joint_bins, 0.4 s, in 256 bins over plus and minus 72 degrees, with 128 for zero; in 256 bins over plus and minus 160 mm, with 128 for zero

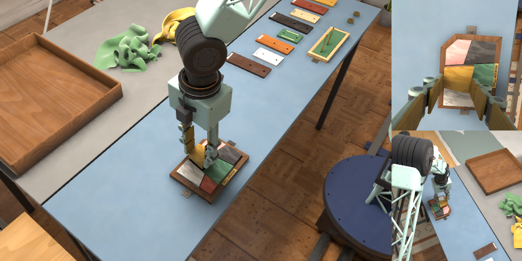R joints -51 49 98 0 33 -34, 535 634 70, 0 0 -100, -100 8 0, 57. Torso joints 155. Camera 224 1064 799, 38 -51 -77, -80 -60 0

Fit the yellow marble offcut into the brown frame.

128 129 128 128 127 128 79 128
